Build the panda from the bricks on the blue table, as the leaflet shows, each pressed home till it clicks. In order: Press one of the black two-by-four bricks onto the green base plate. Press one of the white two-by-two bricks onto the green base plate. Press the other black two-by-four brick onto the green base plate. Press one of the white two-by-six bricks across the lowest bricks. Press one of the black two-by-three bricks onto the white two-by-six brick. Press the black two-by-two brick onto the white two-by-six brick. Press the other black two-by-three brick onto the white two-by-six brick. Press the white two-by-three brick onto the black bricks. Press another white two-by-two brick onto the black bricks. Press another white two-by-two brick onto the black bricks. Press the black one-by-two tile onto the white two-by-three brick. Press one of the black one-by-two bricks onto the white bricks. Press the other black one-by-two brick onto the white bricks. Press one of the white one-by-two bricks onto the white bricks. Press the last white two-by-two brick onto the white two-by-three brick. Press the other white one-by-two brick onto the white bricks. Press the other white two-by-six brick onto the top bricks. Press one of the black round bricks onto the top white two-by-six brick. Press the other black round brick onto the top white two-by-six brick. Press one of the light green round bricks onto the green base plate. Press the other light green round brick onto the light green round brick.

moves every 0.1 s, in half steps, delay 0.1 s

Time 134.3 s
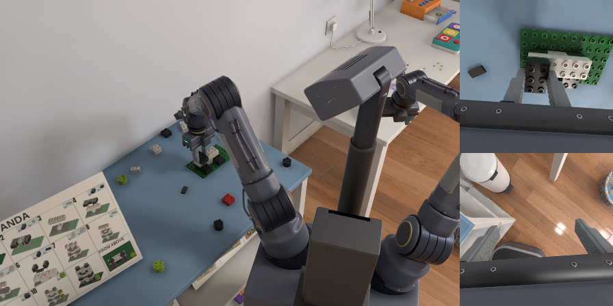C543 R618746547498592539600501503109e643672453 L461784550500600500569500572030e484677492

L503520497
hold
hold
L503510497
L503502497
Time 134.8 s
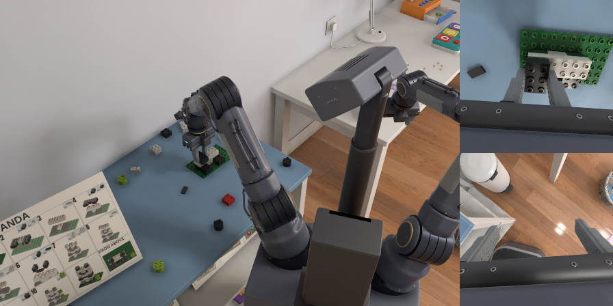C543 R618746547498592539600501503109e643672453 L461784550500600501569499572030e484677492

L503494497
L503486497
hold
hold
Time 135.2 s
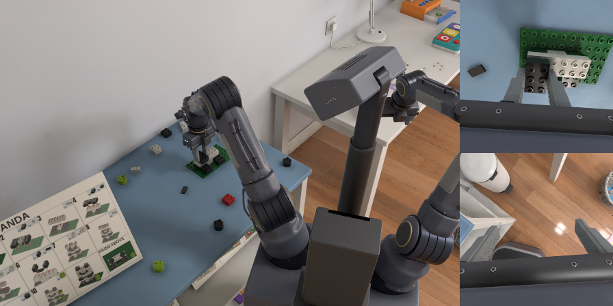C543 R618746548498592539600501503109e643672453 L461783550500600500569500572030e484677492

hold
L500500500
L500504500
L499506499
L499504496
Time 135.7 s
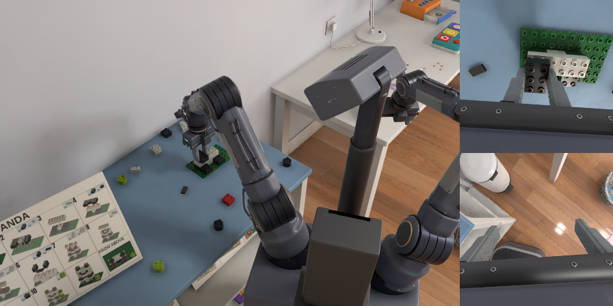C543 R618746547498592539600501503109e643672453 L461783550500600500569500572030e484677492

L501502496
L504500499
hold
L499500501
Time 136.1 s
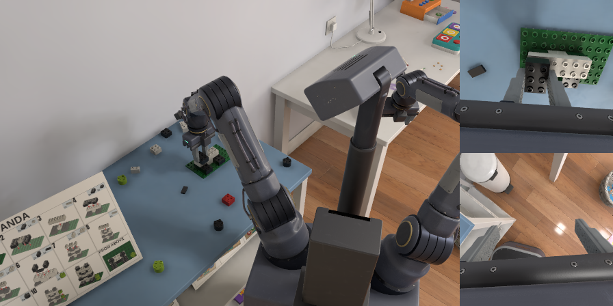C543 R618746547498592539600501503109e643672453 L461784550500600500569500572030e484677492

hold
L500502497
L501508496
L501516496
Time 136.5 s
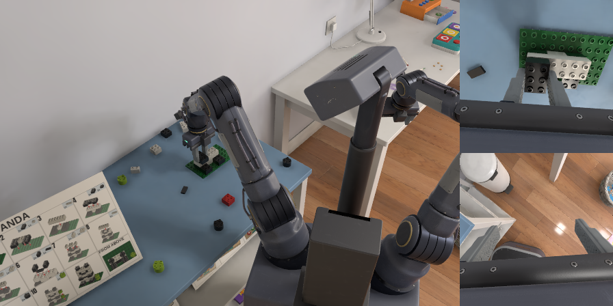C543 R618746547498592539600501503109e643672453 L461784550500600500569500572030e484677493

L501516496
L501514496
hold
hold
L501504496
